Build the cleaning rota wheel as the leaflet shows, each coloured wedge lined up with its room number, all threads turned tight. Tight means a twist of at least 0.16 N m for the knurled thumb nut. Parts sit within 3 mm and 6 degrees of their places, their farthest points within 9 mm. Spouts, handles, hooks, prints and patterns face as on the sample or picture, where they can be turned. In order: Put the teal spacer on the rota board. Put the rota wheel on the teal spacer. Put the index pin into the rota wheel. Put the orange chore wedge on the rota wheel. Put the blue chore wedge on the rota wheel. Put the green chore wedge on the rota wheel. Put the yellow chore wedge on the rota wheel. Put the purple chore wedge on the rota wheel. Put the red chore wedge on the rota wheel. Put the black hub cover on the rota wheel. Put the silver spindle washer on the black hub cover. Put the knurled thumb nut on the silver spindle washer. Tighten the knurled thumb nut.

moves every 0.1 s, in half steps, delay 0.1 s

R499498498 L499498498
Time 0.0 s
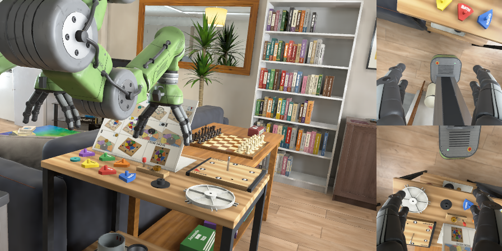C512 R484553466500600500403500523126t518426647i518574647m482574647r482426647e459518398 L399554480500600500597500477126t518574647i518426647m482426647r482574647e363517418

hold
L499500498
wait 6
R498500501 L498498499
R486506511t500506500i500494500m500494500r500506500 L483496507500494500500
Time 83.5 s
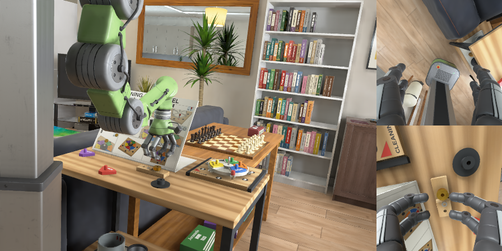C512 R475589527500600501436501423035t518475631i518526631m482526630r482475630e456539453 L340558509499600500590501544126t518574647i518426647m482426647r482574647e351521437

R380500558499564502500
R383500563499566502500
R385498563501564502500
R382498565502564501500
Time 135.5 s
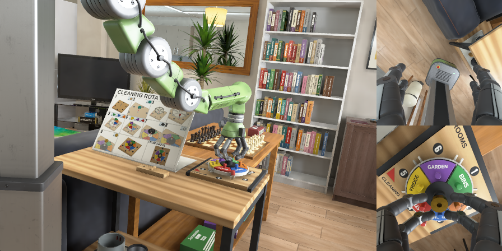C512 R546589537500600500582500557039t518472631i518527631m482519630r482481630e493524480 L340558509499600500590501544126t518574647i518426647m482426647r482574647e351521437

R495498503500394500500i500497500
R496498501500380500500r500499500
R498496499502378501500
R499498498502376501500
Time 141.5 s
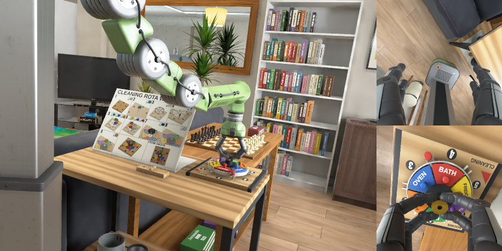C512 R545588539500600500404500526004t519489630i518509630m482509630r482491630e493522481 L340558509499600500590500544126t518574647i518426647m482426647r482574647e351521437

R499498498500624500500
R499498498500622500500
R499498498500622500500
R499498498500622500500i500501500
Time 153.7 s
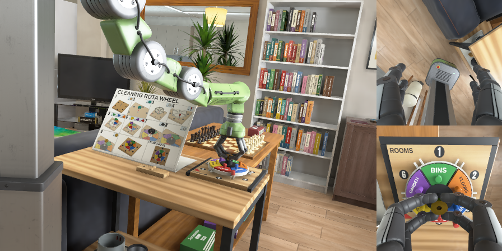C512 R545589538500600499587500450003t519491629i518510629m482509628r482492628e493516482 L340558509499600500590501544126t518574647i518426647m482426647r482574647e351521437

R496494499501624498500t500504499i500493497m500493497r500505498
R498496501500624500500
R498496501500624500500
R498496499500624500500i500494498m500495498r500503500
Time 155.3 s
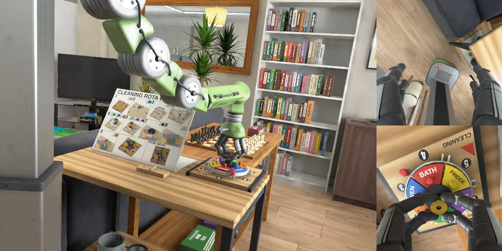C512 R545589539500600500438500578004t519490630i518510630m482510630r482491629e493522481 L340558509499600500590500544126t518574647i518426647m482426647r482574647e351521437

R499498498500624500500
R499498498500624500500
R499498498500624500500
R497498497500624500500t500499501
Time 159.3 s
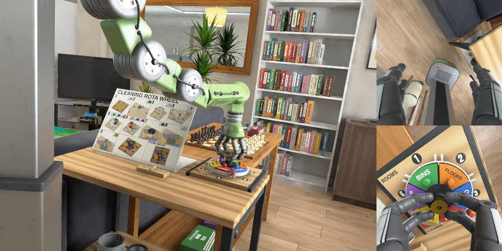C512 R545589539500600500556499417018t519483631i518517631m482517630r482483631e493517482 L340558509499600500590501544126t518574647i518426647m482426647r482574647e351521437

hold
Rt500504500i500497500m500498500r500503500
R499496498502502501500t500506500i500495500m500495500r500505500
R499496498500506500500t500506500r500505500
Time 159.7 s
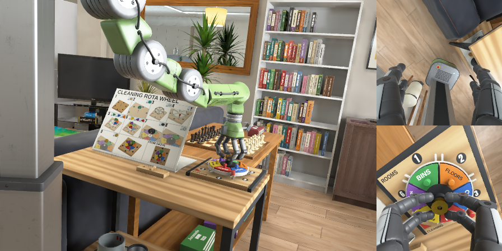C512 R545589539500600499556499417017t519484631i518517631m482516630r482483631e493517482 L340558509499600500590501544126t518574647i518426647m482426647r482574647e351521437

R499498496500508500500t500504500i500495500m500495500r500505500
R499498498500510500500t500503500i500495500m500495500r500505500
R499498498500522500500t500503500i500500499r500506500
R499498498500538500500t500498499m500495500r500506499
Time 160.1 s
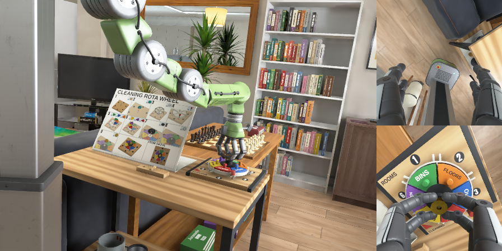C512 R545589539500600500552500414006t519490631i518512631m482511630r482489631e494517482 L340558509499600500590501544126t518574647i518426647m482426647r482574647e351521437

R501498498501570498500i500501499m500501500r500506499
R501498498501602498500t500505496i500489495m500491495r500509494
R501498498500620500500t500512493i500481490m500483489r500516488
R501498498500624500500t500518488i500476483m500477482r500521482
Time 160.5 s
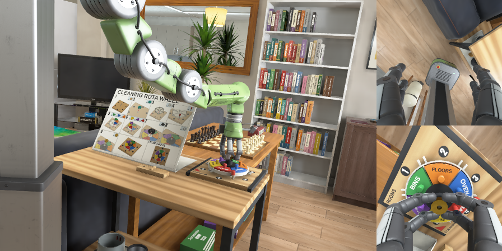C512 R545589539500600500507500400007t519488630i518511630m482509631r482494631e493518482 L340558509499600500590500544126t518574647i518426647m482426647r482574647e351521437

R500496500500624500500t500515490i500479485m500479484r500521483
R500494500501624498500i500481486m500479485r500521484
R500494500501624498500t499512492
R501494498500622500500i500480486
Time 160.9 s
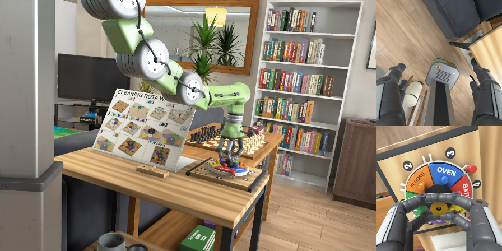C512 R545590539499600500427500432000t519495628i518505628m482506628r482495629e493520482 L340558509499600500590501544126t518574647i518426647m482426647r482574647e351521437

R501494498500622500500t499513492r500522484
R501494498498624499500
R501494498498624499500t500513491i500479485m500478484r500522483
R501496498500624500500
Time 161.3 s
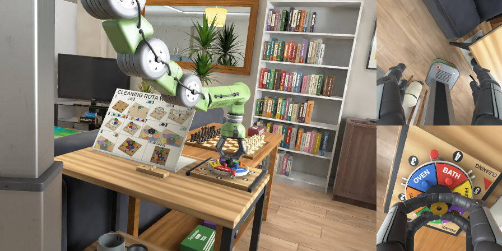C512 R545589539500600500401500512000t518496629i518505629m482506629r482496629e493521482 L340558509499600500590501544126t518574647i518426647m482426647r482574647e351521437

R499496498500624500500
R499496498500624500500t500514490i500478484m500477483
R499496498500624500500
R499496498500622500500
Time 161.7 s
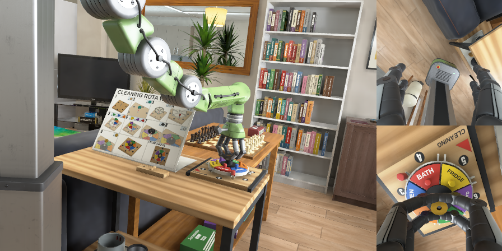C512 R545589539500600500447500585000t519496629i518505629m482505630r482496630e493522482 L340558509499600500590500544126t518574647i518426647m482426647r482574647e351521437

R499496496500614500500i500478483m500477482r500523482
R499496496500602500500
R499496498500590500500
R499496498500582500500
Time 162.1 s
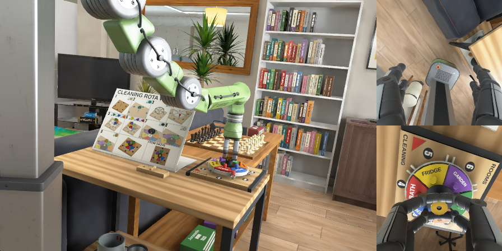C512 R545589539500600500524500597000t519496630i518505630m482505630r482496630e493523481 L340558509499600500590501544126t518574647i518426647m482426647r482574647e351521437

R499498498500574500500
R499498498500568500500
R499498498500562500500
R499498498500554500500t500516488i500479482m500475480r500522480
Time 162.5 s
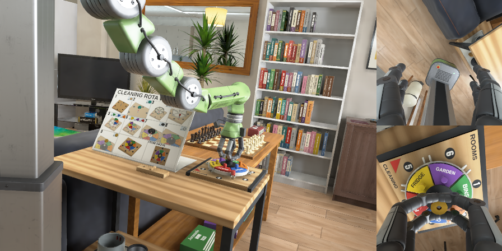C512 R545589539500600500571500571000t519495630i518503630m482506631r482498631e493523481 L340558509499600500590500544126t518574647i518426647m482426647r482574647e351521437

R499498498500534500500
Rm500473480
hold
hold
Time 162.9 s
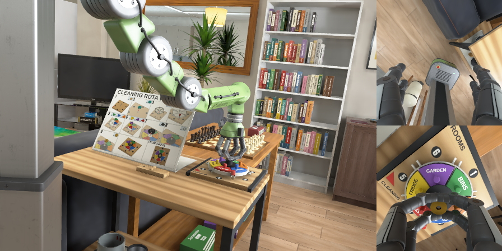C512 R545589539500600500585500552000t519493630i518502630m482508631r482500631e493523482 L340558509499600500590501544126t518574647i518426647m482426647r482574647e351521437

Rt499515490i500484485m500476483r500516484
Rt500502497i500498493m500491492r500501492
R497498495t500488501i500516499m500510498r500482498
Rt500483501i500523501m500517500r500478500
Rt500485502i500525503r500476502
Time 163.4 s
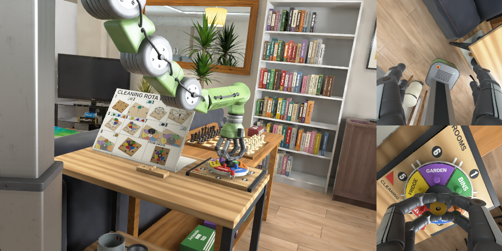C512 R545590538500600500585501552000t519487630i518503627m482509627r482498627e493523481 L340558509499600500590501544126t518574647i518426647m482426647r482574647e351521437

Rt500491501i500528505r500475505
Rt500497500i500514502r500482502
Ri500503500r500494500
Rt500500499i500497500r500501500
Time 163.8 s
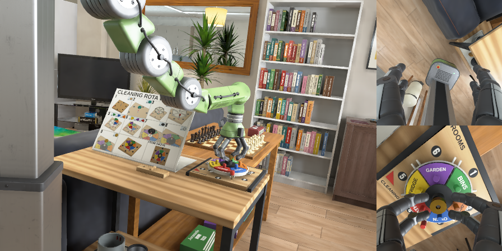C512 R545589538500600500586500551038t519475631i518529631m482524631r482472631e493523481 L340558509499600500590500544126t518574647i518426647m482426647r482574647e351521437

hold
R498490499
R499474498
R497454497
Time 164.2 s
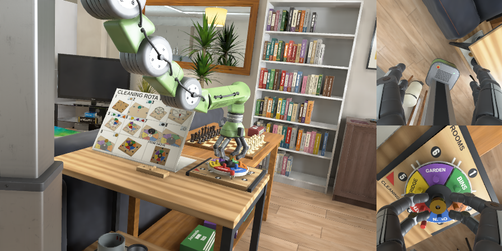C512 R545588539500600500586500551035t519475630i518526631m482525631r482474631e493523481 L340558509499600500590501544126t518574647i518426647m482426647r482574647e351521437

R495436494
R490424491
R481420482
R473432477
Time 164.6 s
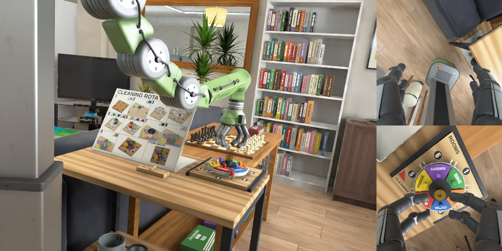C512 R544575537500600501586499551034t519475630i518525631m482525631r482475631e493523481 L340558509499600500590501544126t518574647i518426647m482426647r482574647e351521437

R473452477
R481474482
hold
R495498496
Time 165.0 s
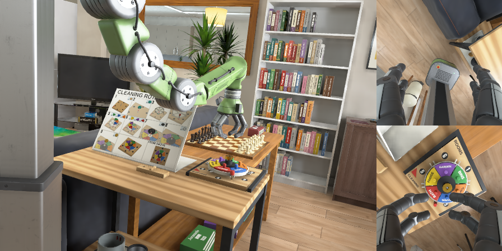C512 R540566534500600501586499551034t519475630i518525631m482525631r482475631e490524478 L340558509499600500590500544126t518574647i518426647m482426647r482574647e351521437

hold
R499498498
hold
hold
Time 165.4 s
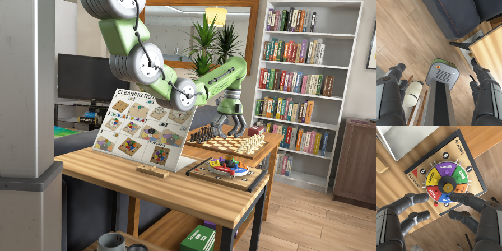C512 R540567534500600500586500551034t519475630i518525631m482525631r482475631e490524478 L340558509499600500590501544126t518574647i518426647m482426647r482574647e351521437

hold
hold
hold
hold
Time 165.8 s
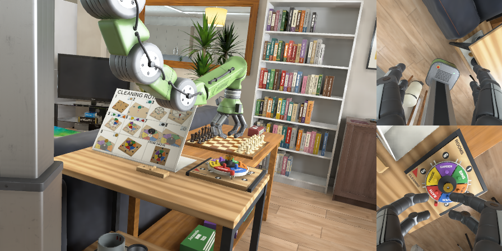C512 R540567534500600500586500551034t519475630i518525631m482525631r482475631e490524478 L340558509499600500590500544126t518574647i518426647m482426647r482574647e351521437

hold
hold
hold
hold
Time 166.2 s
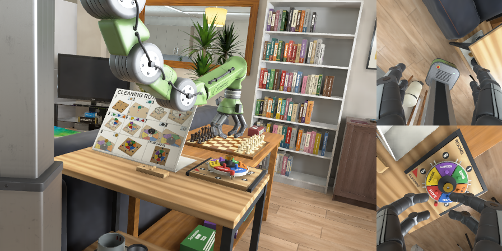C512 R540567534500600500586500551034t519475630i518525631m482525631r482475631e490524478 L340558509499600500590501544126t518574647i518426647m482426647r482574647e351521437

done
